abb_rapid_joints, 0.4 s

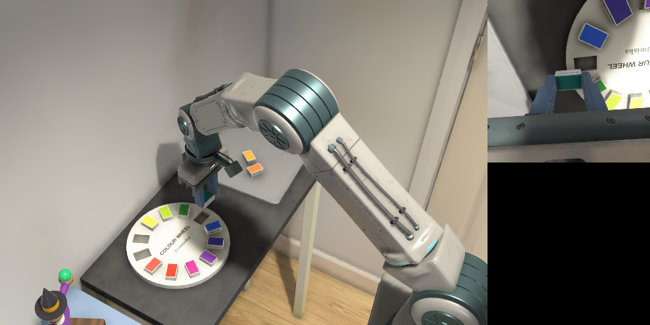R joints 5 43 -23 95 21 46 -21, 571 -200 62, 0 -1 -100, 27 96 -1, 32. Torso joints 499. Base. Camera 170 610 1086, 25 -65 -72, -93 -36 0
MoveAbsJ [5.3,43.2,-22.5,95.0,20.6,45.8,-20.8], vmax, fine, tool0;
g_MoveTo 32.3;
Set_torso [499.0];
Set_base [0.0,0.0,0.0];

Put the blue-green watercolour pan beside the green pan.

MoveAbsJ [3.2,42.7,-21.5,96.7,20.3,44.7,-20.2], vmax, fine, tool0;
g_MoveTo 29.4;
